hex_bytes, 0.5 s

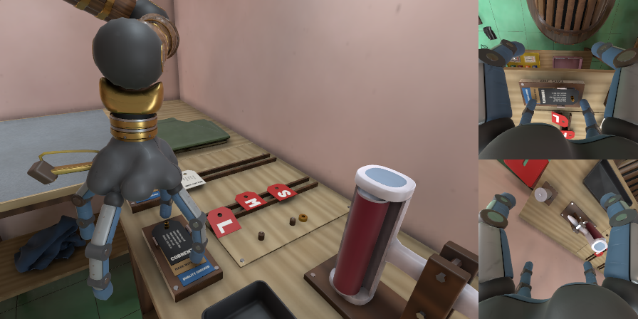R 311 49 141, 0 100 0, -48 0 87, 195, tips 0 -110 179, 109 0 179, 0 109 179, -109 0 179. L -150 322 332, -7 99 -8, -98 -5 19, 166, tips 0 93 179, 93 0 179, 0 -93 179, -93 0 179. Camera 365, 1 45 89, 100 -3 0

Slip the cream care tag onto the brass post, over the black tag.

800800800800800800000800800800800800800800800800800800800820818708800800800260800800800800800800800800800800800800
